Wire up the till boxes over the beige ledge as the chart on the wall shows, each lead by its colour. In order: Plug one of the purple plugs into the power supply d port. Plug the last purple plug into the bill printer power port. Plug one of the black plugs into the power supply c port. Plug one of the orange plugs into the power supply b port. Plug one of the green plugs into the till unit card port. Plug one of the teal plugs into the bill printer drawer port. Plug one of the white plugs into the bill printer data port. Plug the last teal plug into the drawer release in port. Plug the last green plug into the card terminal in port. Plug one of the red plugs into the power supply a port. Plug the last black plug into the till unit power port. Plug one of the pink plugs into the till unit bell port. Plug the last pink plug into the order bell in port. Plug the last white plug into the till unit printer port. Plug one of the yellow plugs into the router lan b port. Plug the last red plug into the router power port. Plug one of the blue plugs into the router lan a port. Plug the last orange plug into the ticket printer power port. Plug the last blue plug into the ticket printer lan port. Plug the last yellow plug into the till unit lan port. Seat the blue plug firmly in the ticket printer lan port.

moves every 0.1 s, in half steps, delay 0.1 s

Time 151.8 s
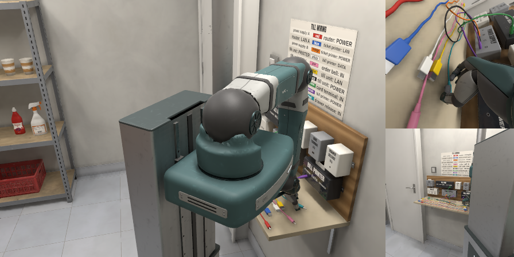C524 R597692498545589496509500600008t518529606i518560607m506544569e571555467

hold
Rt500502500i499502501
R506500499500502500500
R511500500t500502500
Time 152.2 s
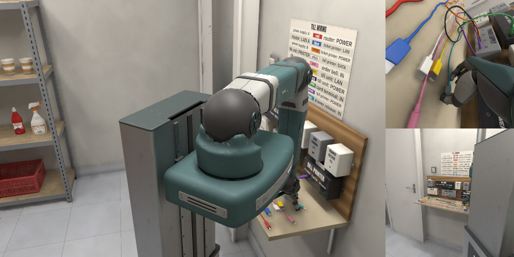C524 R597692498545589496509500600008t518530606i518561607m506544569e571555466

R513500499500502500500
R510502498500502500500
R505502498
hold
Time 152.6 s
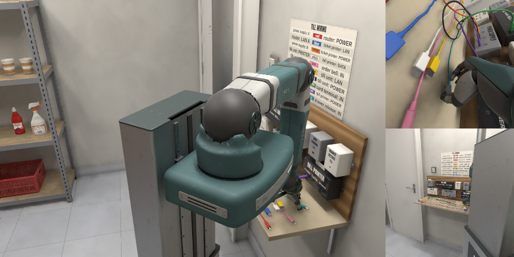C524 R599692497545589495510500599007t518531606i518562607m506544569e572555466

hold
Rt500503500i500498501m500500506
Rt499505500i500496500
Ri501495500
